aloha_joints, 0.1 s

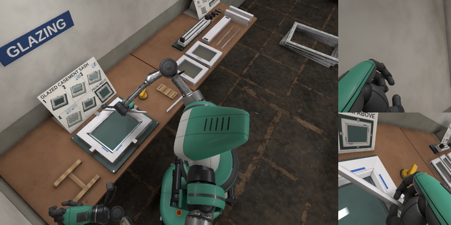R joints -42 137 40 105 87 -92 141, 502 -321 110, 1 -1 -100, 0 -100 1, 4, tips 18 34 106, 19 59 108, 6 45 63, -10 43 56, -22 41 51. L joints 113 81 -91 126 6 -51 119, 603 292 393, 89 -24 -40, -46 -51 -73, 11, tips 17 -29 106, 18 -65 107, 6 -44 74, -10 -40 66, -21 -39 60. Torso joints 204. Base. Camera 227 404 1263, 0 -55 -84, -100 -8 5
[1.971, 1.420, -1.594, 2.192, 0.103, -0.888, 2.084, 0.11, 0.017, -0.029, 0.106, 0.018, -0.065, 0.107, 0.006, -0.044, 0.074, -0.010, -0.040, 0.066, -0.021, -0.039, 0.060, -0.741, 2.394, 0.698, 1.832, 1.513, -1.599, 2.459, 0.04, 0.018, 0.034, 0.106, 0.019, 0.059, 0.108, 0.006, 0.045, 0.063, -0.010, 0.043, 0.056, -0.022, 0.041, 0.051, 0.204, 0.000, 0.000, 0.000]

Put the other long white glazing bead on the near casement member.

[1.971, 1.420, -1.594, 2.192, 0.102, -0.888, 2.084, 0.11, 0.018, -0.028, 0.107, 0.018, -0.065, 0.107, 0.006, -0.044, 0.074, -0.010, -0.040, 0.066, -0.022, -0.039, 0.060, -0.721, 2.391, 0.698, 1.907, 1.461, -1.558, 2.410, 0.00, 0.019, 0.041, 0.102, 0.020, 0.049, 0.102, 0.006, 0.044, 0.062, -0.010, 0.043, 0.055, -0.021, 0.041, 0.052, 0.204, 0.000, 0.000, 0.000]
